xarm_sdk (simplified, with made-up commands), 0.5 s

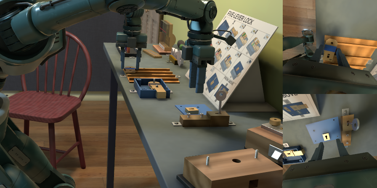R 524 -210 87, 1 0 -100, 9 -100 0, 42. L 406 263 29, -1 0 -100, 99 -12 -1, 44. Base. Camera 153 -1429 438, 17 94 -29, 99 -16 5
right.set_servo_cartesian([523.8, -210.3, 87.4, 179.8, -0.4, 5.3])
right.set_gripper_position(321)
left.set_servo_cartesian([406.3, 262.9, 28.6, -179.5, -0.1, 83.1])
left.set_gripper_position(339)
base.move(0.0, 0.0, 0.0)

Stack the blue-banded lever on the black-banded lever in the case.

right.set_servo_cartesian([523.9, -210.5, 87.6, 179.8, -0.4, 5.3])
left.set_servo_cartesian([406.2, 263.0, 27.1, -179.6, -0.1, 83.1])
left.set_gripper_position(30)
base.move(0.1, 0.0, 0.0)
